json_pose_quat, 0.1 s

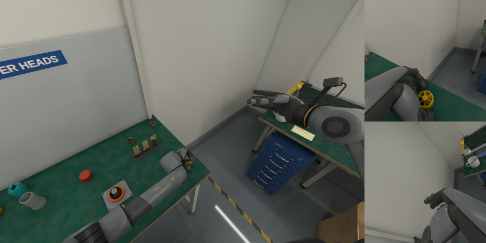R 486 -316 439, 63 76 -20, 68 -65 -34, 96, tips 17 -13 122, 29 106 123, 6 107 125, -18 107 121. L 541 -125 -1, -9 -42 -90, -99 9 6, 29, tips 18 -15 108, 27 -77 109, 6 -44 75, -13 -40 67. Base. Head -10 45. Camera 130 -14 726, 70 -12 -70, -17 -99 0
{"right": {"position": [0.486, -0.316, 0.439], "rotation": [0.368, -0.747, -0.199, -0.517], "gripper": 0.096, "thumb": [0.017, -0.013, 0.122], "index": [0.029, 0.106, 0.123], "middle": [0.006, 0.107, 0.125], "ring": [-0.018, 0.107, 0.121]}, "left": {"position": [0.541, -0.125, -0.001], "rotation": [0.182, 0.664, -0.714, 0.127], "gripper": 0.029, "thumb": [0.018, -0.015, 0.108], "index": [0.027, -0.077, 0.109], "middle": [0.006, -0.044, 0.075], "ring": [-0.013, -0.040, 0.067]}, "base": [0.000, 0.000, 0.000], "head": [-0.171, 0.778]}

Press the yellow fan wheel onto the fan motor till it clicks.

{"left": {"thumb": [0.017, -0.015, 0.108], "index": [0.027, -0.077, 0.110], "ring": [-0.013, -0.040, 0.066]}}
